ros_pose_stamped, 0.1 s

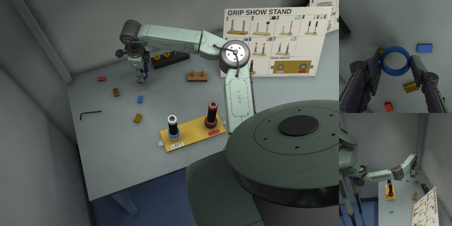R 777 171 915, 3 -2 -100, -89 46 -4, 43. Base. Camera 34 236 1893, 47 -10 -88, -32 -95 -6
pose: {position: {x: 0.7774, y: 0.1714, z: 0.9154}, orientation: {x: -0.520, y: 0.854, z: -0.016, w: 0.010}}
gripper: {position: 0.0431}
base: {forward: 0.0000, left: 0.0000, turn_left: 0.000}

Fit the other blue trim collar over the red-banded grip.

pose: {position: {x: 0.7233, y: 0.1422, z: 0.9394}, orientation: {x: -0.432, y: 0.902, z: -0.010, w: 0.001}}
gripper: {position: 0.0339}
base: {forward: 0.0000, left: 0.0001, turn_left: 0.000}
